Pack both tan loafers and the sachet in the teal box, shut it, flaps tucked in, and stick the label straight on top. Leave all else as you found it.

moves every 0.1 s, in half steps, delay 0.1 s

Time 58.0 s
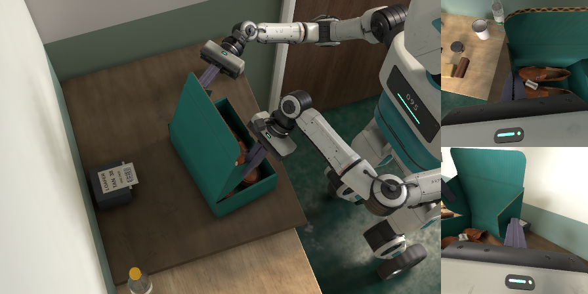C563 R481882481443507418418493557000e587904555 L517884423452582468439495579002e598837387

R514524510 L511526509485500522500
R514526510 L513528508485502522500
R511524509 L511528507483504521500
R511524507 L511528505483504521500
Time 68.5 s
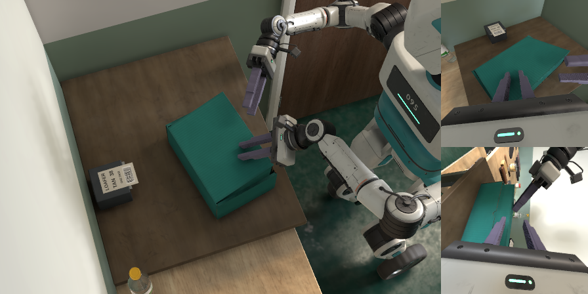C563 R521885474472523407474405484049e601898570 L516894444427567512508491599024e604832373

R466438531 L507546505
R475456522 L505538503
R485476510 L502522502
hold
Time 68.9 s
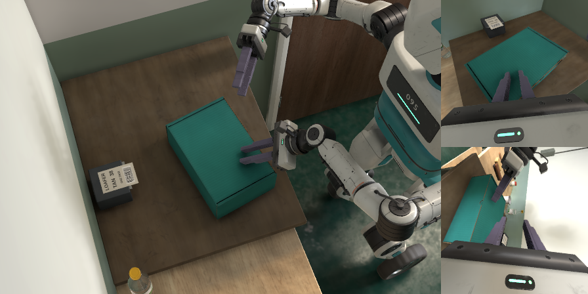C563 R514872481472523407474405484049e592891573 L518903445427568513509491599024e603838374

L500500498
L500488498
L500470498
L504452497
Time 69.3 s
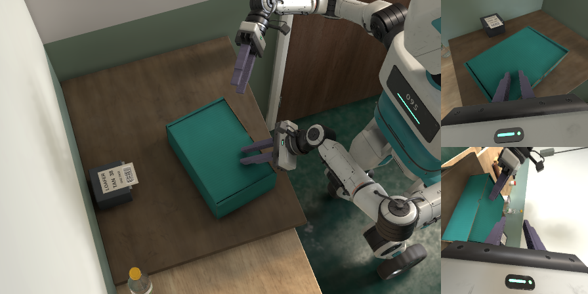C563 R513871481472523407474405484049e591891573 L518903445428568512509491599024e603838374

L523448489e516460482
L544446480e526456468
L562450469e536464455
L572458466e543470448
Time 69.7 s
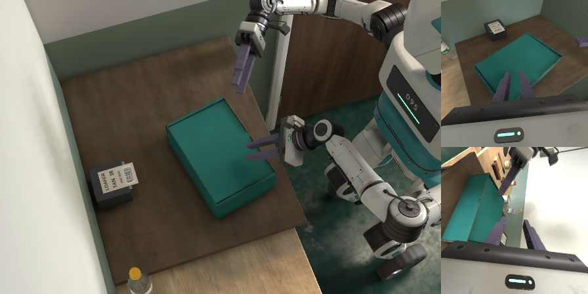C563 R513871481472523407474405485049e591891573 L523892443427568513509491599024e606830369

L576460463e549468447
L578460463e552468451
L576462465e553470457
L570466468e551476461
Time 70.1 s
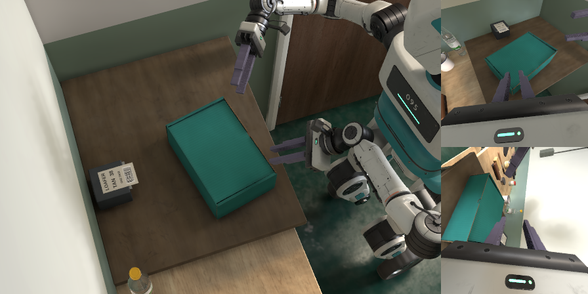C563 R513870481472523407474405485049e591891573 L539883435427567513509491599024e617824358

L555472474e543482472
L538482481e532486480
L519490491
hold
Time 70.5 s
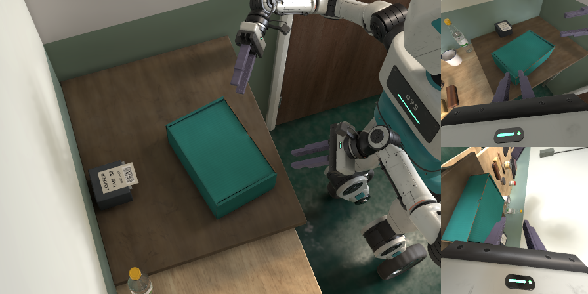C563 R513870481472523407474405485049e591891573 L551877429427567513509491599024e626819351

hold
hold
R478502485502506498497
R453502468504512497500
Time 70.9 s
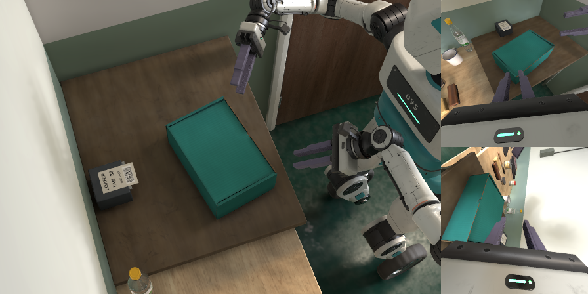C563 R513871481471523407474405485049e591891573 L552876429427568513509491599024e627819351

R431502455504518497500
R416502447503524495500
R410504444505526495500e429472471
R407508442507526495500e427484451
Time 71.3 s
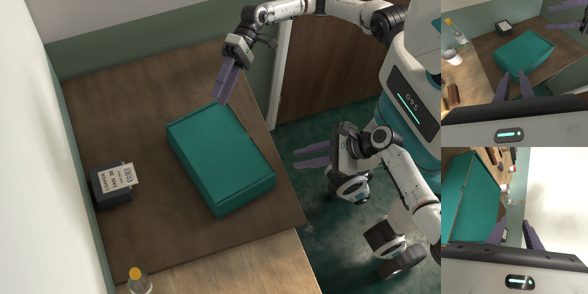C563 R497871470460527413468406486046e581885571 L552876429427568512508491599024e627819351

R408516444509528493500e428496433
R408526446513528490500e433504420
R410536448515528490500
R414544449517528490500
